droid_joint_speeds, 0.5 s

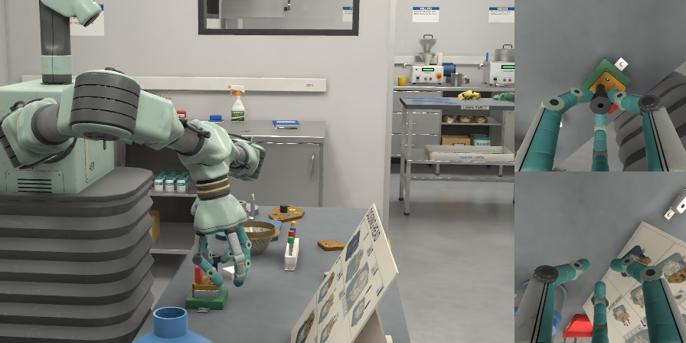R joints 116 53 -126 130 -123 79 -125, 426 -260 149, 21 -2 -98, 98 -1 21, 35, tips 0 -26 147, 22 13 147, -22 13 146. L joints 70 13 -78 121 126 -135 -137, 353 3 102, 0 0 -100, -35 -94 0, 24, tips 0 20 146, 17 -11 146, -17 -10 145. Torso joints 415. Base. Camera 598 -1618 600, -9 98 -19, 100 9 0

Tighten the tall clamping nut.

[0.00, 0.00, 0.00, 0.00, 0.00, 0.00, 0.00, 0.75, 0.000, 0.000, 0.000, 0.000, 0.000, 0.000, 0.000, 0.000, 0.000, -0.19, -0.05, 0.21, 0.00, 0.30, -0.51, -0.94, 0.94, 0.000, 0.000, 0.000, 0.000, 0.002, 0.000, 0.000, 0.000, 0.000, 0.000, 0.000, 0.000, 0.000]
